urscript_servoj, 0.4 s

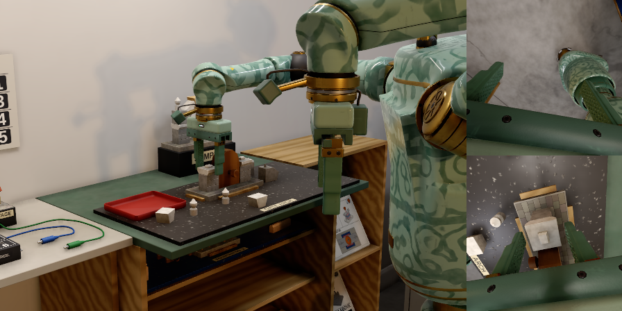R joints 106 45 -95 92 -121 105 -37, 560 -252 79, 0 0 -100, 77 -63 0, 57. L joints 39 131 -22 125 154 -94 41, 320 440 229, 0 0 -100, 0 -100 0, 110. Torso joints 232. Base. Camera 378 1256 468, 8 -97 -23, -100 -8 0
servoj([1.8479, 0.7865, -1.6561, 1.6039, -2.1137, 1.8359, -0.6507]) # right
rq_move(124) # right
servoj([0.6791, 2.2930, -0.3779, 2.1741, 2.6942, -1.6330, 0.7206]) # left
rq_move(0) # left
set_torso([0.232])
set_base([0.000, 0.000, 0.0000])

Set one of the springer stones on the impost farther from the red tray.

servoj([1.9780, 0.8381, -1.6575, 1.6515, -2.0852, 1.9589, -0.7035]) # right
servoj([0.6795, 2.2942, -0.3770, 2.1756, 2.6948, -1.6327, 0.7215]) # left
set_base([0.000, 0.000, -0.0003])
